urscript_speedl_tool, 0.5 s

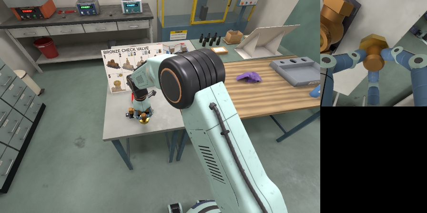R -94 634 453, 1 100 0, 27 -1 -96, 26, tips 0 -21 145, 18 10 145, -18 10 145. Camera 1534, 0 77 63, 100 0 0

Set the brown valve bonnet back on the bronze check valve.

speedl(in_tool([-0.022, -0.141, -0.151, -0.01, -0.01, 0.04]), a=5)
rq_move(236)
set_thumb([0.000, 0.010, -0.008])
set_index([-0.010, -0.008, -0.012])
set_middle([0.012, -0.006, -0.012])
